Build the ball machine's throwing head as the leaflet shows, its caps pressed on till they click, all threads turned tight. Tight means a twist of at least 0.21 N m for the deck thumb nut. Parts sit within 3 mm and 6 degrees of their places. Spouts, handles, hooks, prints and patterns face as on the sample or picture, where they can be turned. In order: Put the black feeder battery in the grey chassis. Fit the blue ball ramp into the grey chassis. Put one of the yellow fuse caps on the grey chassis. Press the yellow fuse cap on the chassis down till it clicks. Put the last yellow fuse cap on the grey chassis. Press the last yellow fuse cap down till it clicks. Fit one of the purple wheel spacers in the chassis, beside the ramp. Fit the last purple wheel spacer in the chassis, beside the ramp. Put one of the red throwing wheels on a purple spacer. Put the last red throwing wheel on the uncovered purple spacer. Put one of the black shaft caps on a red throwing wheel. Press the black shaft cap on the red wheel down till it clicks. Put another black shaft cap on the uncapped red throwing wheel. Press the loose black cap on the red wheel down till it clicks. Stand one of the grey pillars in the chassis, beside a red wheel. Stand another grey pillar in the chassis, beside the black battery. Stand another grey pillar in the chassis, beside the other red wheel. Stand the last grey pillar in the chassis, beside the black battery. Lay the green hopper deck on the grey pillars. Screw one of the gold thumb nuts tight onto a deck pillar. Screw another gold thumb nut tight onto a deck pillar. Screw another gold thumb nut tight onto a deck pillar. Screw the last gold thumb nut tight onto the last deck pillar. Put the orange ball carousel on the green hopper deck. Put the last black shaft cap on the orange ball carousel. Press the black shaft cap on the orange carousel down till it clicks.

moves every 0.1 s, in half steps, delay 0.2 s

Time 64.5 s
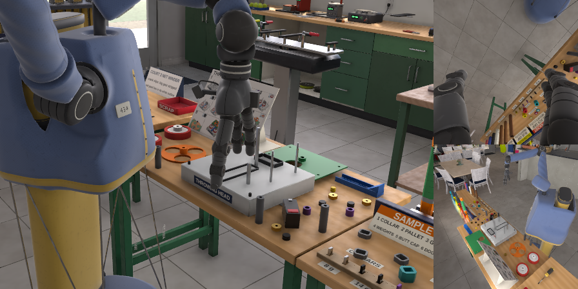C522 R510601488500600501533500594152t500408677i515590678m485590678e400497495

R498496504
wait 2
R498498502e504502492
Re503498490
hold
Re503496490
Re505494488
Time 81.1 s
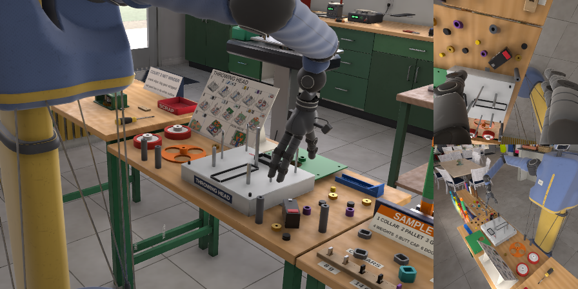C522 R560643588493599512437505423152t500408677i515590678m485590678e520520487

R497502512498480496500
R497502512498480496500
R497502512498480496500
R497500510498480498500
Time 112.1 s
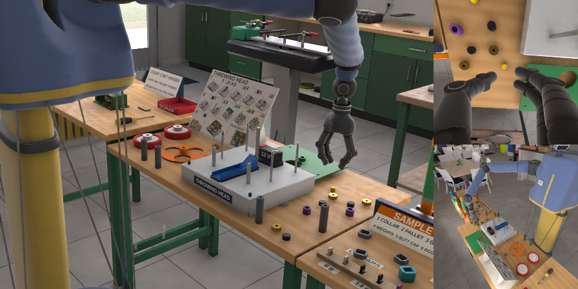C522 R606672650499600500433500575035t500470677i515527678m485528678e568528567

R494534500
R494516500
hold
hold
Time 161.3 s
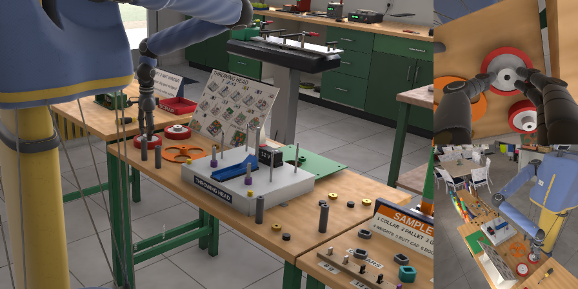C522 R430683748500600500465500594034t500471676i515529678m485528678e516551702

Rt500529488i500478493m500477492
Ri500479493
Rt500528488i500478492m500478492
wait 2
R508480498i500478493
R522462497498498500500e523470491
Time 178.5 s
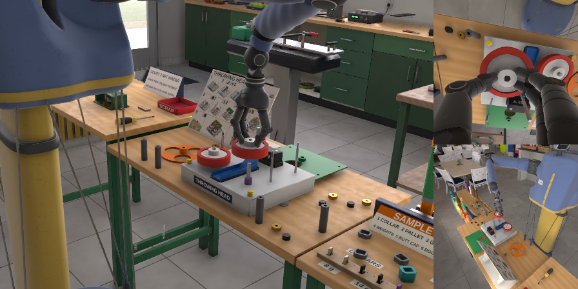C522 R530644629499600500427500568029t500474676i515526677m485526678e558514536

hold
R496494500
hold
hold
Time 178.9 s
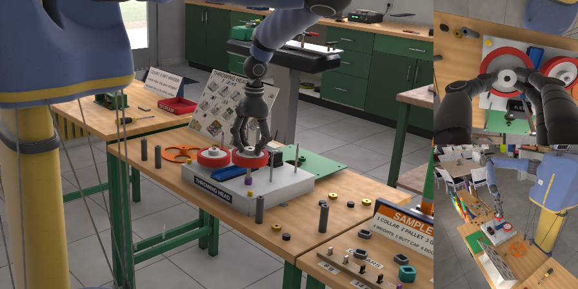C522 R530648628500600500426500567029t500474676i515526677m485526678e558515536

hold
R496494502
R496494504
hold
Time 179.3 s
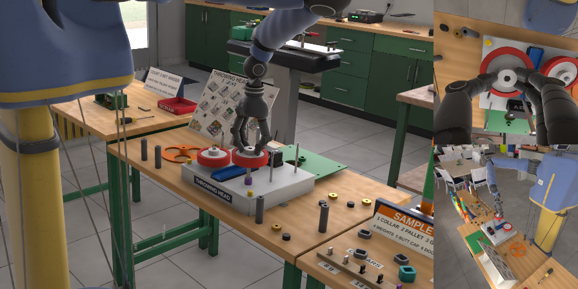C522 R530648629500600500426500567029t500474676i515526677m485526678e558515536

hold
hold
R496496498
R496498496
R496502496
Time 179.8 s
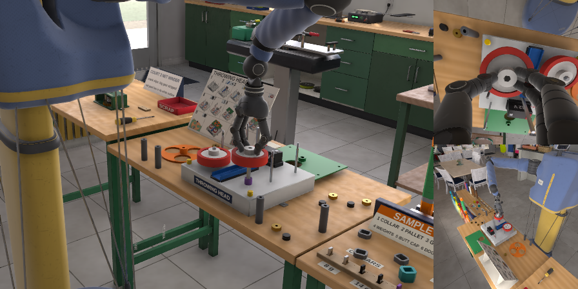C522 R530648629500600500426500567029t500474676i515526677m485526678e558515536

R496504498
R498504500
R498504502
R498506502
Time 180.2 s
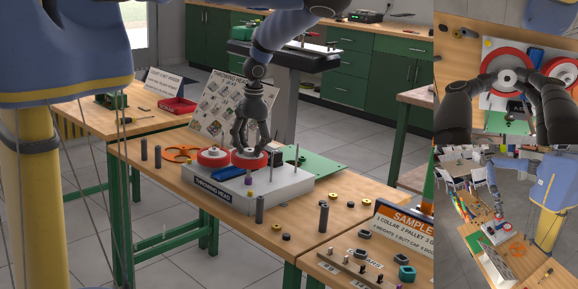C522 R530649628500600500426500567029t500474676i515526677m485526678e558516536

R496506500
R496504498
hold
hold
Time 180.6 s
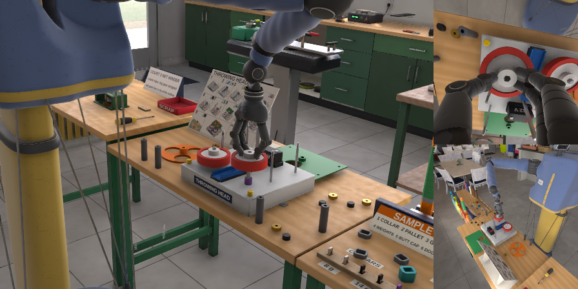C522 R530651629500600500426500567029t500474676i515526677m485526678e558517536

hold
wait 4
R496510498
R496528498e493534490
R496540498e494542494
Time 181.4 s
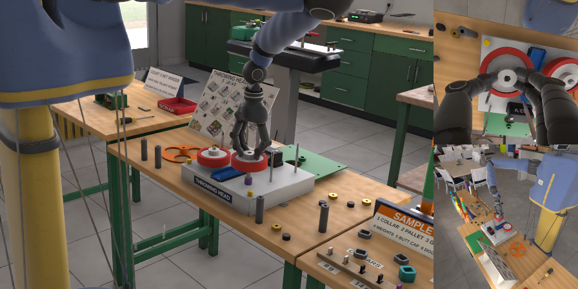C522 R530653628500600500426500567029t500474676i515526678m485526678e558518536

R496544498
R496536498
R494526498
R494512498
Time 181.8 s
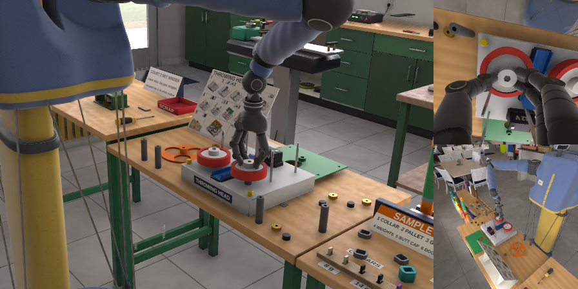C522 R530662628500600500426500567029t500474676i515526677m485526678e559525537

R496502498
hold
hold
Rt500511496i500491497m500490497
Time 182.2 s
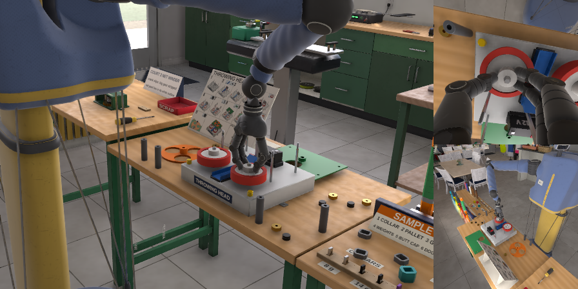C522 R530663628500600500426500567029t500474676i515526677m485526678e559526537

Rt500501500i500499500m500499500
R496496498t500499500i500501500m500501500
R496492498t500498500i500503500m500503500
R496478498t500497500i500504500m500504500
R498460496t500495500i500505500m500505500
R503440484500494500500t500495500m500504500
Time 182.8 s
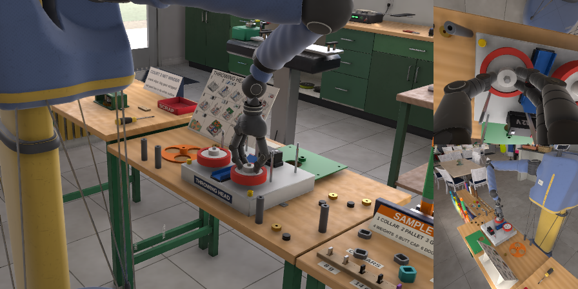C522 R530661628500600500426500567036t500471676i515529678m485530678e558525536

R512434467500486500500i500502500m500502500
R525452442498476500500e457476416
R532480424498468500500e446486405
R537506414498464500500e440496403
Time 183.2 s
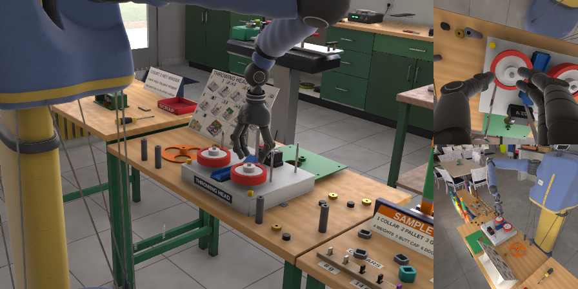C522 R534650619500600500418500557044t500466676i515533678m485533678e552520525

R537522412500464500500
R537530414500464498500
R537534414500464498500
R537536412498464498500
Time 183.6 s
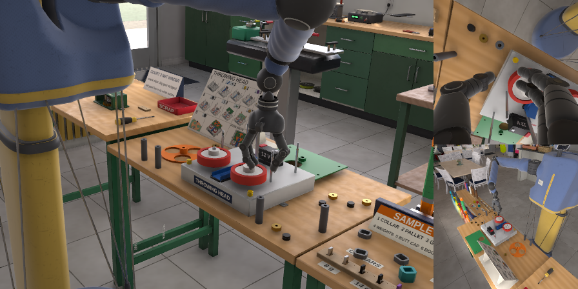C522 R542655601500600500406500534044t500466676i515533678m485533678e539520506

R537536414498466498500
R535540414500466498500
R535546416500466498500
R532556422500468498500
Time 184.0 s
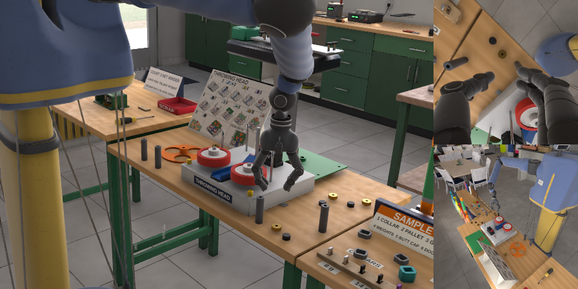C522 R550664583500600500400500510044t500466676i515533678m485533678e528522494

R528564432500472498500
R519566451500480498500
R512560471500488498500
R503544488500494498500
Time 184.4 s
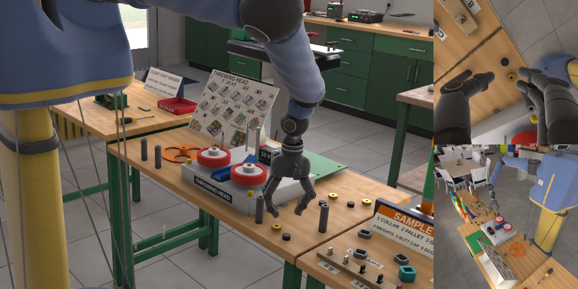C522 R556678570500600500400500492044t500466676i515533678m485533678e524523490

R498528496
R496512502
R496502500
hold
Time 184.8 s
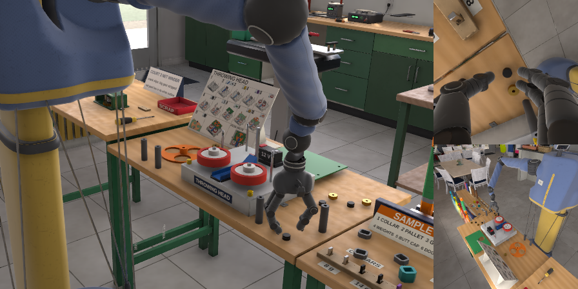C522 R556684569500600500401500490044t500466676i515533678m485533678e527524493

hold
hold
hold
R500496502
hold
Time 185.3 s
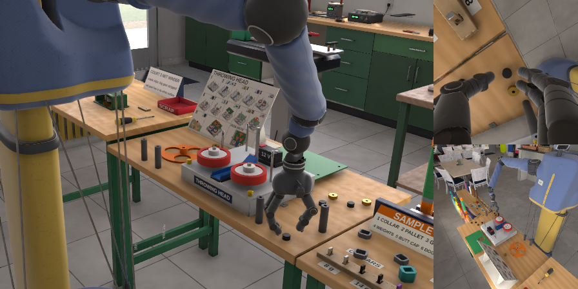C522 R556684569500600500400500490044t500466676i515533678m485533678e527524493

hold
hold
R496510502t500508500i500492500m500491500
R496522502t500511500i500488500m500488500
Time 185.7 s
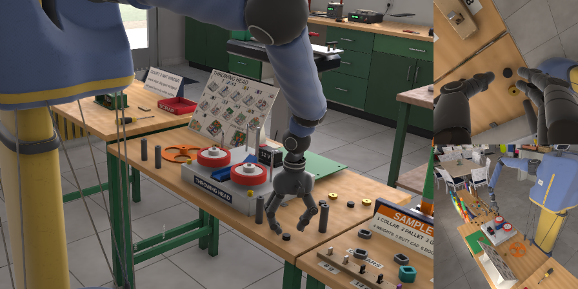C522 R557684569500600500400500490044t500466676i515533678m485533678e527524493

R498528502t500511500i500488500m500488500
R498524502t500504500i500497500m500497500
R496516502500500500500t500507498i500495498m500494498e506512508
R496506500t500502500i500497500m500496500e500512502
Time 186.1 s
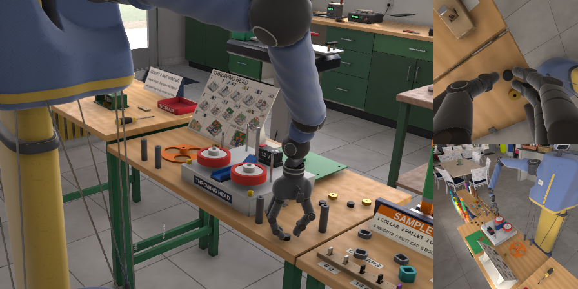C522 R557689570500600500400500490022t500477676i515521678m485521678e530526496

Rt500503500i500496500m500495500e498506498
R498498498t500502501
Rt500505499i500497499m500497499
Rt500515494i500489496m500489496
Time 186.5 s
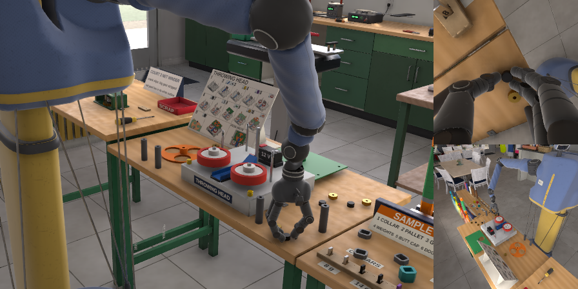C522 R556690570500600500400500490016t500480676i515519678m485518678e529527496

Rt500522489i500483493m500482492
Rt500518491i500485494m500485494
Rt500517493m500484494
Ri500486495
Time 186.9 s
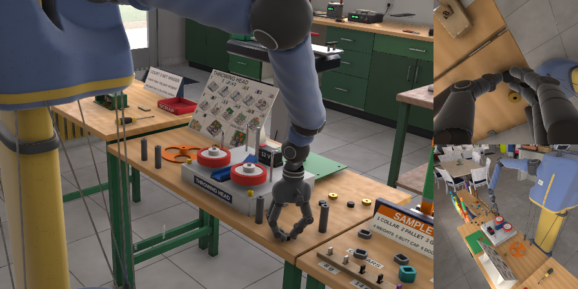C522 R556690570500600500400500490011t500484675i515517677m485517677e529527496

R498494500t500516493m500485494
R498476500i500487496m500486495
R496454504t500515494i500488496
R491426517500502500500m500487495
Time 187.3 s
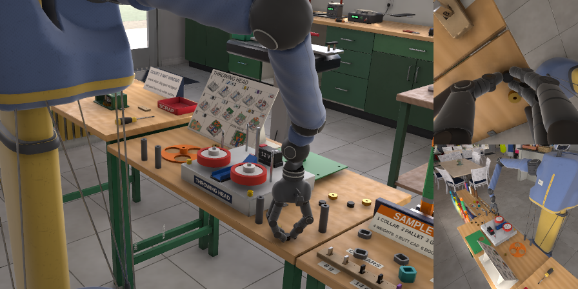C522 R556689570500600500400500490011t500483675i515516677m485516677e529527495

R484410531500504500500t500514494i500489495
R475406550500506500500t500513495i500489496m500488496
R468416568498506502500i500490496
R465430582498508502500t500512495m500489496
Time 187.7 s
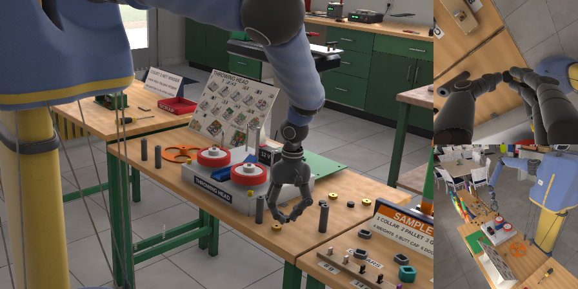C522 R554672575501600500400501493011t500483675i515516677m485516677e524524490

R461442592500510502500i500491497
R455452597500510502500m500490496
R454458599500510500500t500511495i500492497e558504563
R454462599498510500500t500511496e567502576
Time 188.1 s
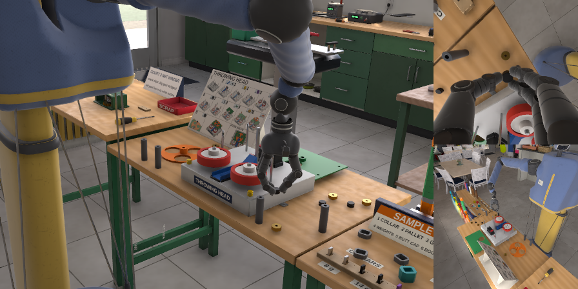C522 R546660593500600500400500499011t500483675i515516677m485516677e532524498

R454462601500510502500e565500582
R454468601500510502500e563504585
R456472599500508500500
R459486587500508500500t500511496m500491497
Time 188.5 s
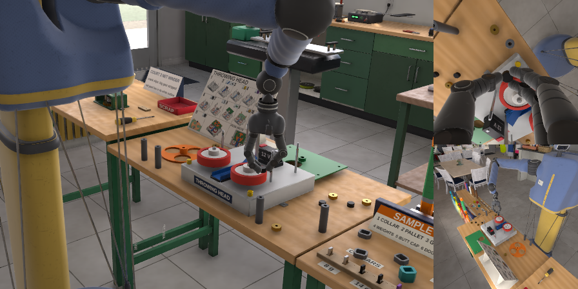C522 R537653614500600500400500507012t500482676i515516677m485516677e546525515

R464498570500508502500
R476512543t500510496
R489518519
R496514502
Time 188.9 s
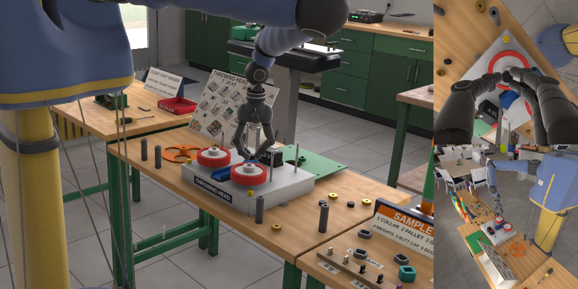C522 R531652628500600499401500512012t500482676i515516677m485516678e556527532

hold
R498498500
Ri500493497
hold
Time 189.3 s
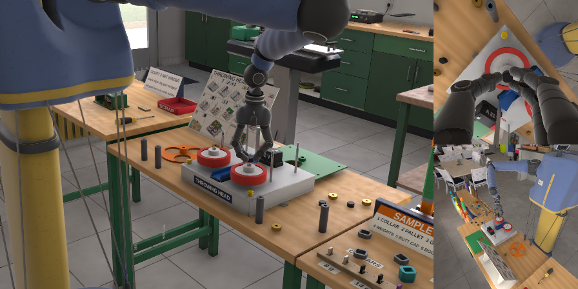C522 R531654629499600500401499511012t500482676i515516677m485516678e556529532

hold
R496498502
R496500502
R496504502
R496506502
R498508502
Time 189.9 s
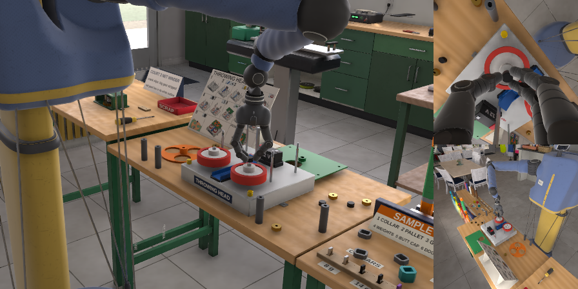C522 R531655629499600500401499511012t500482676i515517677m485516678e556529533

R498508500
R498508500
R496506500
R496504500
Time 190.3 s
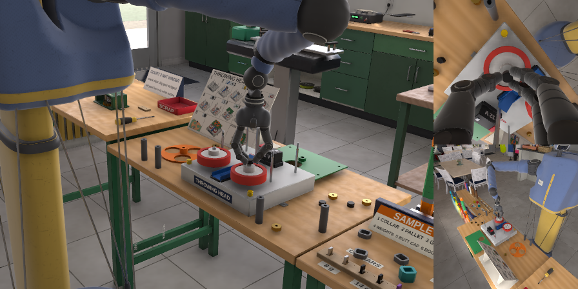C522 R531657629499600500401499512012t500482676i515517677m485516678e556530533

hold
hold
Rt500508497i500494498m500493497
Rt500503499i500498499m500497499
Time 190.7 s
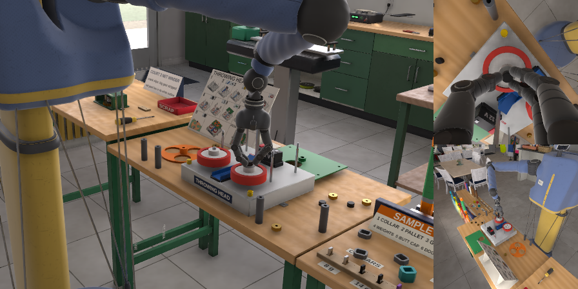C522 R531658629499600500401499512012t500482676i515516677m485516678e556530533

Rt500499500i500501500m500501500
Rt500498500i500502500m500502500
R496496502t500497500i500503500m500503500
R494494502t500496500i500504500m500504500
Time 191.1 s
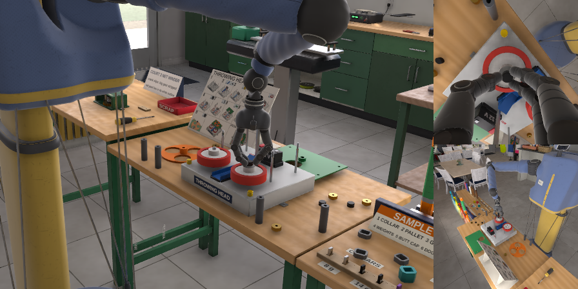C522 R531658629499600500401499511015t500481676i515518677m485518678e556530533

R494484502t500494500i500507500m500507500e500488494
R492474500
R480472501i500504501
R468478504t500498501
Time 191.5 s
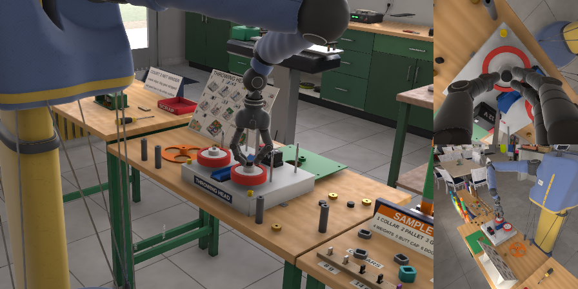C522 R530656629499600500401499511025t500476676i515523677m485523678e557529533

R462490504
R468500504
R480510501
R492518500
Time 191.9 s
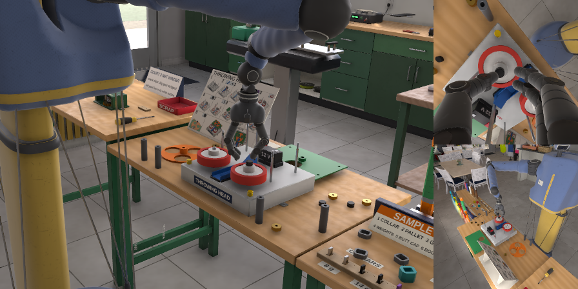C522 R524653630500600500401500511030t500473677i515526678m485525678e558529536

R498522500
R496528500500500500500
R494532500
R494536500
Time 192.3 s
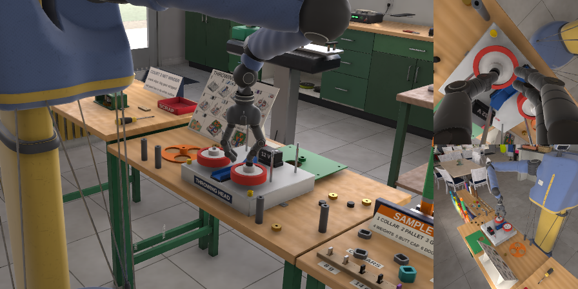C522 R524655630502600500401502512029t500474675i515526678m485525678e558530537

R492536500
Rt500497504
Rt500496505
hold
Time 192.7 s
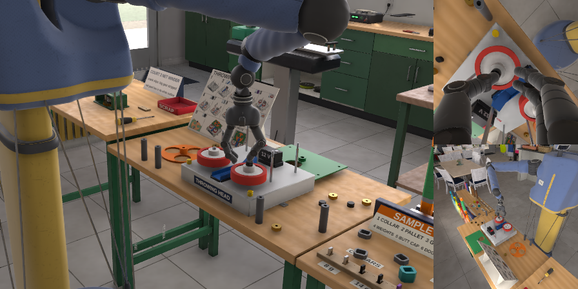C522 R524656630505600499401505512028t500475674i515526678m485525678e558531538

R492530500t500488505i500506500m500506500
R494516500t500485505i500507500m500508500
R500498502t500483506
R504480502t500482505e490480473
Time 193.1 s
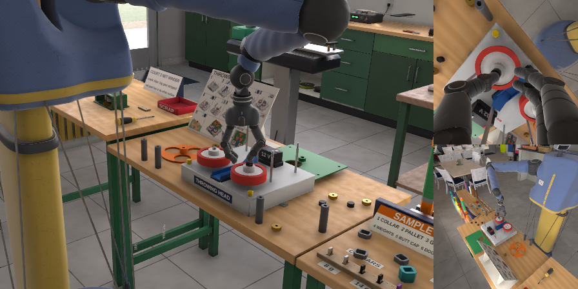C522 R524656630505600499401505512031t500475674i515528678m485528678e558531538

R510462499t500484504
R532442496t500500499
R558436495t500507497
R582448493500500502500t500508497
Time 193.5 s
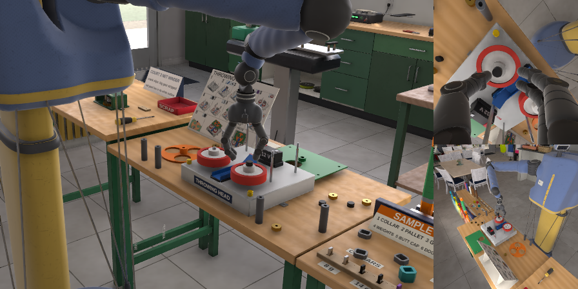C522 R526651630501600500401501512054t500457680i515533678m485533678e557526534

R596468492
R606484494500500502500e486482473
R610490494
R608494492500500500500
